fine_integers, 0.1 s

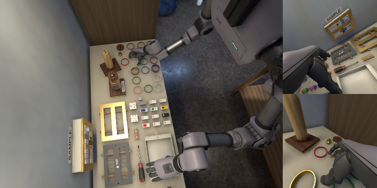R 358 -349 26, 41 22 -88, 39 -92 -5, 47, tips 15 4 124, 24 89 125, 5 44 74, -11 40 66, -27 38 59. L 433 359 258, 0 0 -100, -100 0 0, 96, tips 15 12 123, 26 -105 124, 5 -106 125, -16 -106 122, -40 -102 103. Base. Camera 505 304 1062, -11 -34 -93, -95 30 0
35764,-34906,2574,-28647,-5634,-6967,4697,1456,410,12362,2432,8859,12462,500,4356,7387,-1131,4007,6576,-2711,3787,5902,43307,35891,25818,-22216,22213,-1,9600,1502,1195,12310,2592,-10541,12444,500,-10618,12530,-1612,-10633,12168,-3972,-10202,10319,0,0,0

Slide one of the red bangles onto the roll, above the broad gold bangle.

36081,-35085,2882,-28560,-5877,-6938,4692,1475,496,12284,2425,8880,12461,500,4357,7398,-1137,4006,6587,-2718,3785,5911,43312,35896,25826,-22215,22213,0,9600,1500,1195,12310,2592,-10540,12445,500,-10617,12531,-1612,-10633,12168,-3972,-10201,10319,0,-4,0
